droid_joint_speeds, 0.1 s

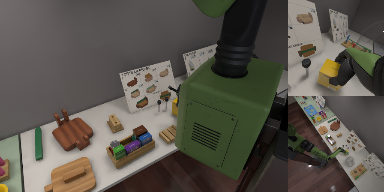R joints 0 40 69 -59 102, 413 -581 854, 26 -3 -97, -6 -100 2, 49, tips 15 14 125, 23 78 125, 6 78 125, -10 42 57. Torso joints 856. Base. Camera -21 373 1668, 50 -64 -59, -80 -60 -3

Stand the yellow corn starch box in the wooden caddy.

[0.14, 0.02, 0.37, -0.64, -0.45, 0.65, 0.000, 0.000, 0.000, 0.000, 0.000, 0.000, 0.000, 0.000, 0.000, 0.000, 0.000, 0.000, 0.000, 0.000, 0.000, 0.00]
